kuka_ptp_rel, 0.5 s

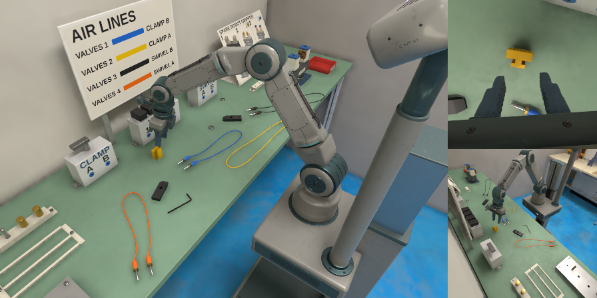R joints 3 32 21 90 -13 49 2, 634 122 95, 18 6 -98, 32 -95 0, 42. Torso joints 455. Base. Camera -59 691 810, 43 -61 -66, -82 -58 0

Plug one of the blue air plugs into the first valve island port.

PTP_REL {A1 17.64, A2 -4.04, A3 14.07, A4 10.59, A5 5.54, A6 -5.63, A7 -37.52}
GRIP(34.1)
SET_base({forward -0.1, left 0.0, turn_left -0.05})
